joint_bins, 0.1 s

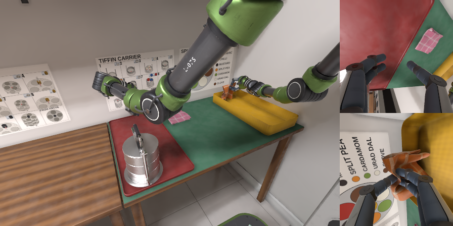R joints 23 18 57 137 -34 42, 750 -403 129, 87 0 -50, -50 0 -87, 0, tips 0 -5 143, 12 7 145, -12 7 145. L joints 26 33 64 62 -103 98, 630 330 173, 1 -37 -93, 34 -87 35, 45, tips 0 32 146, 12 -30 147, -12 -30 147. Torso joints 687. Base. Camera -114 466 570, 80 -33 -50, -40 -92 -4

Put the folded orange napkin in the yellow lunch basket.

129 125 131 127 127 129 0 128 128 128 128 128 128 128 128 128 128 128 128 128 128 128 92 128 128 128 128 128 128 128 128 128 128 128 128 128
